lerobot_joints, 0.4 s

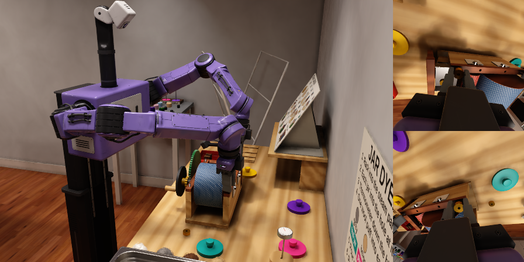R joints 106 23 67 69 -33 -89 64, 597 -97 156, -4 20 -98, 1 -98 -20, 23. L joints 123 31 49 92 -34 -70 71, 548 127 157, 4 -21 -98, 17 -96 21, 24. Torso joints 786. Base. Camera 960 -1078 695, -42 85 -32, 90 44 0
{"right_j1.pos": 106.1, "right_j2.pos": 23.4, "right_j3.pos": 66.8, "right_j4.pos": 69.3, "right_j5.pos": -33.1, "right_j6.pos": -89.0, "right_j7.pos": 64.2, "right_grip.pos": 25, "left_j1.pos": 122.9, "left_j2.pos": 31.3, "left_j3.pos": 49.1, "left_j4.pos": 92.2, "left_j5.pos": -34.1, "left_j6.pos": -69.9, "left_j7.pos": 71.3, "left_grip.pos": 25, "t1.pos": 785.9, "forward.pos": 0.0, "left.pos": 0.0, "turn_left.pos": 0.0}

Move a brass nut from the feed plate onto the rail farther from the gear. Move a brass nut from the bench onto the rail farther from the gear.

{"right_j1.pos": 107.2, "right_j2.pos": 19.9, "right_j3.pos": 65.6, "right_j4.pos": 68.9, "right_j5.pos": -36.0, "right_j6.pos": -91.8, "right_j7.pos": 69.0, "right_grip.pos": 0, "left_j1.pos": 123.5, "left_j2.pos": 25.5, "left_j3.pos": 47.8, "left_j4.pos": 89.2, "left_j5.pos": -32.5, "left_j6.pos": -74.7, "left_j7.pos": 75.3, "left_grip.pos": 0, "t1.pos": 785.0, "forward.pos": 0.0, "left.pos": 0.0, "turn_left.pos": 0.0}
